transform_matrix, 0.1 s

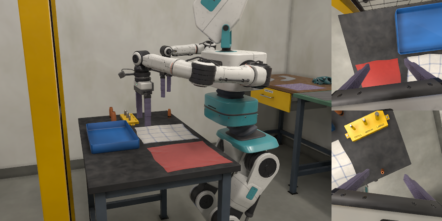R 207 -497 959, -1 -8 -100, -55 -83 7, 128. L 499 73 961, 0 0 -100, 0 -100 0, 128. Base. Camera 812 1323 1313, -31 -92 -24, -95 32 -1
right matrix: 0.834 -0.552 -0.010 0.207 -0.551 -0.830 -0.082 -0.497 0.036 0.074 -0.997 0.959; gripper: 0.128
left matrix: 1.000 0.000 -0.001 0.499 0.000 -1.000 -0.001 0.073 -0.001 0.001 -1.000 0.961; gripper: 0.128
base: 0.000 0.000 0.000

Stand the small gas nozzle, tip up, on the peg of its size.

right matrix: 0.824 -0.567 -0.006 0.199 -0.567 -0.823 -0.043 -0.488 0.020 0.039 -0.999 0.942
left matrix: 1.000 0.000 0.000 0.500 0.000 -1.000 0.000 0.073 0.000 0.000 -1.000 0.961
